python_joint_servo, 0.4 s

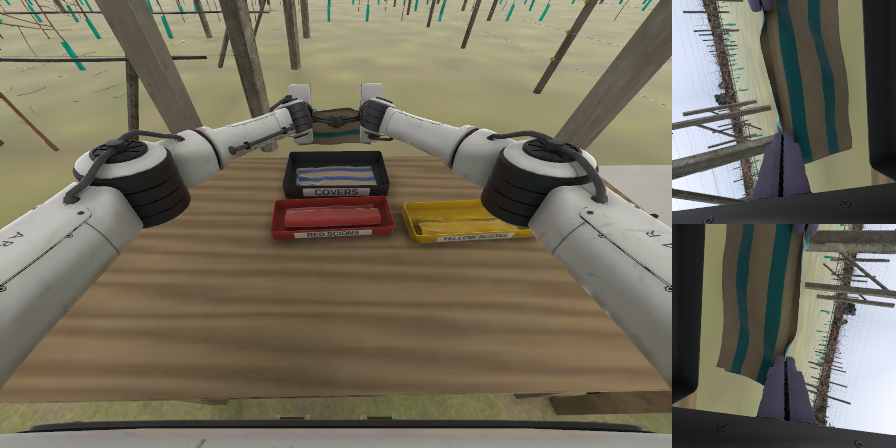R joints 86 2 -96 34 -153 33 -17, 865 -85 181, 94 1 -33, 33 1 94, 2. L joints 85 2 -95 36 25 -36 -15, 862 88 180, 94 1 -33, -33 -1 -94, 2. Torso joints 354. Base. Head 0 49. Camera 148 0 471, 66 0 -75, 0 -100 0
right.servo_j([1.494, 0.032, -1.676, 0.600, -2.668, 0.580, -0.301])
right.gripper.move(0.002)
left.servo_j([1.488, 0.038, -1.661, 0.626, 0.435, -0.625, -0.265])
left.gripper.move(0.002)
torso.move(0.354)
base.move(0.000, 0.000, 0.000)
head.move(0.000, 0.851)

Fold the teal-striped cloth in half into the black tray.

right.servo_j([1.465, 0.001, -1.774, 0.539, -2.743, 0.518, -0.149])
right.gripper.move(0.000)
left.servo_j([1.436, 0.009, -1.674, 0.565, 0.320, -0.575, -0.163])
left.gripper.move(0.003)
torso.move(0.355)
head.move(0.002, 0.851)
